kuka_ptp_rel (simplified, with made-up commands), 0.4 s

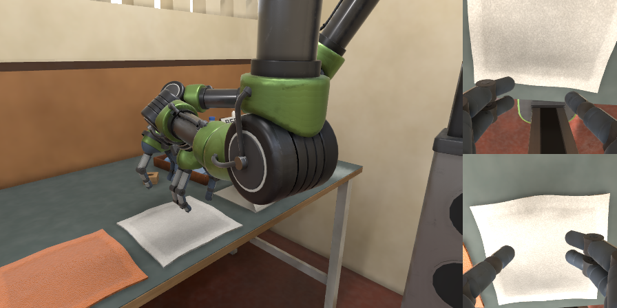R joints -22 23 64 37 -71 110, 571 52 112, 0 0 -100, -9 -100 0, 54, tips 0 -36 145, 12 35 147, -12 35 147. L joints -15 -6 102 39 -88 101, 403 67 112, 0 0 -100, -9 -100 0, 54, tips 0 36 146, 12 -35 147, -12 -35 147. Torso joints 773. Base. Camera -106 512 448, 63 -71 -31, -75 -66 0

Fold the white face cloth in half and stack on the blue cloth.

R: PTP_REL {A1 -0.33, A2 -0.57, A3 1.21, A4 -0.35, A5 -0.18, A6 0.59}
R: GRIP(54.5)
L: PTP_REL {A1 0.13, A2 -0.62, A3 0.81, A4 0.06, A5 -0.06, A6 -0.11}
L: GRIP(54.5)
SET_base({forward 1.2, left -0.7, turn_left 0.00})
